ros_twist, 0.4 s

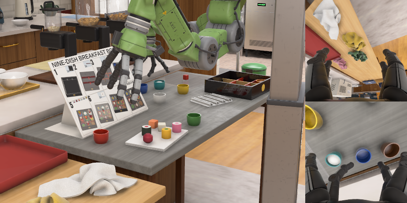R 545 -471 87, 1 3 -100, 61 79 3, 126, tips 18 -98 133, 18 104 128, -18 67 148, -18 -14 147. L 255 633 322, 27 26 -93, -69 72 0, 126, tips 18 74 147, 18 -74 147, -18 -74 147, -18 74 147. Base. Camera -207 1739 642, 30 -91 -28, -95 -31 0

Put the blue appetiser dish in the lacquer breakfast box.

right_twist: {linear: {x: 0.000, y: 0.000, z: -0.017}, angular: {x: 0.00, y: 0.00, z: 0.00}}
right_gripper: {position: 0.126}
right_thumb: {thumb_x: 0.000, thumb_y: -0.004, thumb_z: -0.003}
right_index: {index_x: 0.000, index_y: 0.000, index_z: 0.000}
right_middle: {middle_x: 0.000, middle_y: 0.000, middle_z: 0.000}
right_ring: {ring_x: 0.000, ring_y: 0.002, ring_z: 0.001}
left_twist: {linear: {x: -0.001, y: -0.001, z: 0.001}, angular: {x: 0.00, y: 0.00, z: 0.00}}
left_gripper: {position: 0.126}
left_thumb: {thumb_x: 0.000, thumb_y: 0.000, thumb_z: 0.000}
left_index: {index_x: 0.000, index_y: 0.000, index_z: 0.000}
left_middle: {middle_x: 0.000, middle_y: 0.000, middle_z: 0.000}
left_ring: {ring_x: 0.000, ring_y: 0.000, ring_z: 0.000}
cmd_vel: {linear: {x: 0.000, y: 0.000}, angular: {z: 0.000}}
